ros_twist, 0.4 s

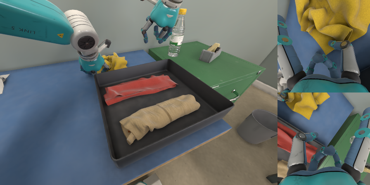R 514 -274 137, 45 5 -89, -13 -98 -12, 44, tips 0 -28 123, 98 0 106, 0 30 123, 17 0 79. L 594 -42 15, 53 -4 -85, -22 -97 -9, 35, tips 0 25 123, 98 0 107, 0 -23 123, 17 0 79. Base. Head -26 43. Camera 151 -36 265, 66 -32 -68, -43 -90 0

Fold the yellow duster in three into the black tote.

right_twist: {linear: {x: 0.000, y: 0.000, z: 0.000}, angular: {x: 0.00, y: 0.00, z: 0.00}}
right_gripper: {position: 0.045}
right_thumb: {thumb_x: 0.000, thumb_y: 0.000, thumb_z: 0.000}
right_index: {index_x: 0.000, index_y: 0.000, index_z: 0.000}
right_middle: {middle_x: 0.000, middle_y: 0.000, middle_z: 0.000}
right_ring: {ring_x: 0.000, ring_y: 0.000, ring_z: 0.000}
left_twist: {linear: {x: 0.002, y: -0.001, z: -0.003}, angular: {x: -0.09, y: 0.02, z: 0.00}}
left_gripper: {position: 0.035}
left_thumb: {thumb_x: 0.000, thumb_y: -0.001, thumb_z: 0.002}
left_index: {index_x: 0.000, index_y: 0.000, index_z: 0.000}
left_middle: {middle_x: 0.000, middle_y: 0.000, middle_z: 0.000}
left_ring: {ring_x: 0.000, ring_y: 0.000, ring_z: 0.000}
cmd_vel: {linear: {x: 0.000, y: 0.000}, angular: {z: 0.000}}
head: {pan: 0.00, tilt: 0.00}
